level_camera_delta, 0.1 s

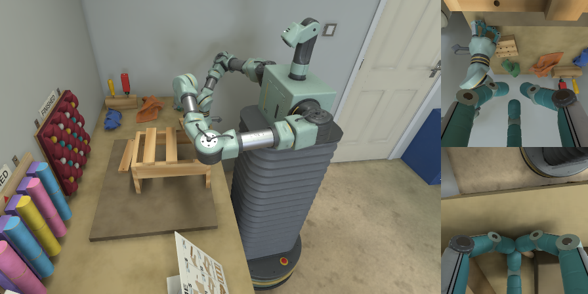R -45 901 1212, 0 100 0, -44 0 -90, 3, tips 0 -8 132, 9 4 132, -9 5 132. L -133 596 1044, -12 72 68, -79 35 -50, 18, tips 0 17 147, 15 -9 147, -15 -9 146. Base. Camera 900, 4 63 78, 100 -6 0

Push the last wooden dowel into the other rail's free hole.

R501498502500500500497t500502499i494498497m506499497 L500500500500500500501t500500500i500500500m500500500 B500500500
